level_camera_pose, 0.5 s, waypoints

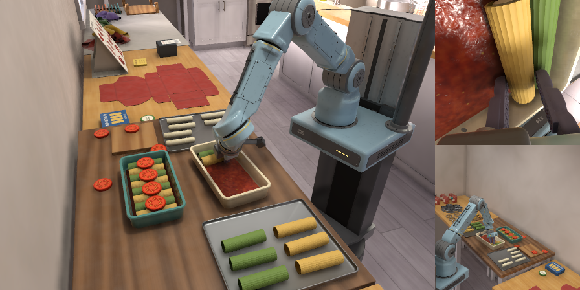R 24 589 847, -9 85 52, -39 -51 77, 30. Camera 616, 0 54 84, 100 0 0
R506647462491585552461449577030

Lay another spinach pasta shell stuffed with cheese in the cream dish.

R506646461491585552461449577031
